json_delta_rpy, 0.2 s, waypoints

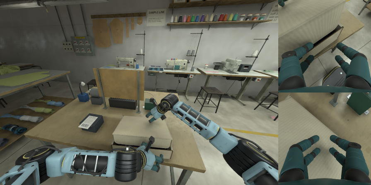R 620 -56 133, 39 32 -86, 63 -78 0, 24, tips 18 -20 131, 19 20 131, -19 20 131, -19 -19 131. L 405 -51 95, 53 -46 -71, -66 -75 0, 55, tips 19 36 131, 19 -35 131, -19 -36 131, -19 36 131. Base. Camera 144 5 582, 88 5 -47, 5 -100 0

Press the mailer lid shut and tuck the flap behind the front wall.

{"right": {"position": {"x": -3.5, "y": 0.5, "z": -11.2}, "rotation": {"roll": -0.4, "pitch": 0.1, "yaw": 0.3}, "thumb": {"thumb_x": 0.0, "thumb_y": -0.2, "thumb_z": 0.1}, "index": {"index_x": 0.0, "index_y": -0.6, "index_z": 0.4}, "middle": {"middle_x": 0.0, "middle_y": 0.7, "middle_z": 0.3}, "ring": {"ring_x": 0.0, "ring_y": -3.5, "ring_z": 1.2}}, "left": {"position": {"x": -1.6, "y": 0.6, "z": -1.8}, "rotation": {"roll": 0.0, "pitch": 0.0, "yaw": 0.2}, "grip": 0.55, "thumb": {"thumb_x": 0.0, "thumb_y": 0.1, "thumb_z": 0.0}, "index": {"index_x": 0.0, "index_y": -7.5, "index_z": 0.2}, "middle": {"middle_x": 0.0, "middle_y": -0.7, "middle_z": 0.2}, "ring": {"ring_x": 0.0, "ring_y": 0.3, "ring_z": 0.0}}}
